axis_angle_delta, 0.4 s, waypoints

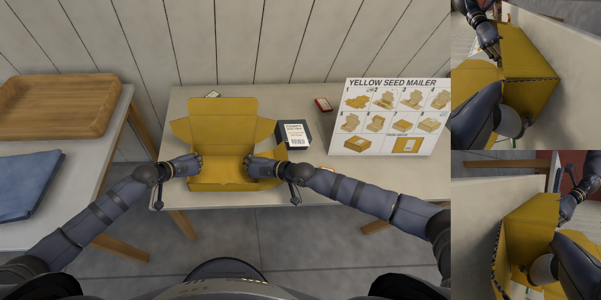R 518 -103 33, 78 13 -61, -20 98 -4, 0, tips 18 44 121, 22 56 126, 5 52 125, -12 49 120, -27 49 109. L 514 128 28, 69 2 -73, -6 100 -2, 3, tips 15 -38 122, 21 -56 123, 4 -57 128, -13 -58 121, -27 -60 109. Base. Head 0 55. Camera 122 0 685, 58 0 -82, 0 -100 0

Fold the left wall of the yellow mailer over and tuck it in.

right position: 0.1 -0.2 0.2; rotation: -0.12 -0.99 0.11 1.0; gripper: 0.1; thumb: 0.0 -0.1 0.0; index: 0.0 0.1 0.0; middle: 0.0 0.1 0.0; ring: 0.0 0.1 0.0; little: 0.0 0.1 0.0
left position: -0.1 -0.1 -0.3; rotation: -0.57 -0.65 0.50 0.4; gripper: 0.0; thumb: 0.6 -3.4 -1.9; index: -0.1 1.4 -0.6; middle: 0.1 1.9 -0.9; ring: 0.1 0.4 -0.2; little: 0.0 -0.1 0.0
base: 0.0 0.0 0.0
head: 0.2 0.0
